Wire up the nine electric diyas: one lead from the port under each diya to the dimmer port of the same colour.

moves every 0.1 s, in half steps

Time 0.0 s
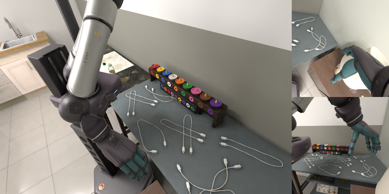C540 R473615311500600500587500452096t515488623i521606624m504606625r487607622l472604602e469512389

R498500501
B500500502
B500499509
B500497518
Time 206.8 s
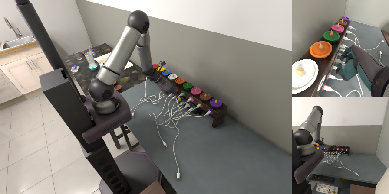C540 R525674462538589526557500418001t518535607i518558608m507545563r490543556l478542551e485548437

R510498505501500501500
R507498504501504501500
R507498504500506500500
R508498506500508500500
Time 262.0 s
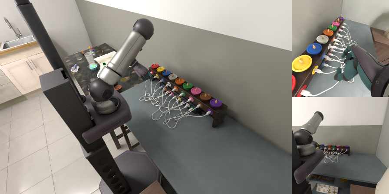C540 R486656488538589525554500416024t516520606i516575607m506544574r490540565l478539559e489557442

R481482381
R484494410
R492500447
R496502473
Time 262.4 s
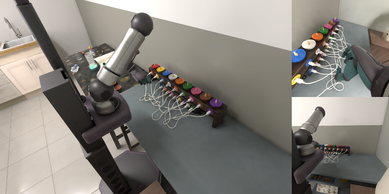C540 R483654472538589525555500417024t516520606i516575607m506544574r490540566l478539559e489550433

hold
hold
R499498496500498500500
hold
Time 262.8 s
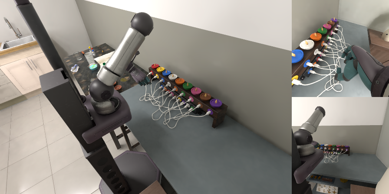C540 R483654471538589525555500416024t516520606i516575607m506544574r490540566l478539559e489550433

hold
R500500497500500500500
hold
hold
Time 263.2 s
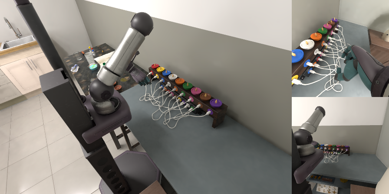C540 R483655470538589525556500417024t516520606i516575607m506544574r490540566l478539559e489550433

hold
hold
hold
hold
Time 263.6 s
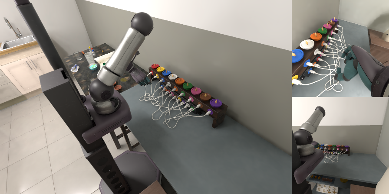C540 R483655470538589525555500417024t516520606i516575607m506544574r490540566l478539559e489550433

done
